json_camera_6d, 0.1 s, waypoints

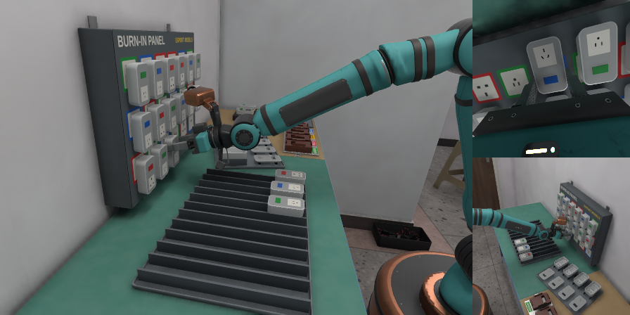R -186 -40 862, -96 14 24, -17 38 -91, 53. Camera 437, 4 -92 -39
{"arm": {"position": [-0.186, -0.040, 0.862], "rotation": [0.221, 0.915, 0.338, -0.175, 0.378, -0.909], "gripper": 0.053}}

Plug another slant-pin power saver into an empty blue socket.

{"arm": {"position": [-0.204, -0.038, 0.866], "rotation": [0.217, 0.916, 0.338, -0.173, 0.377, -0.910], "gripper": 0.048}}
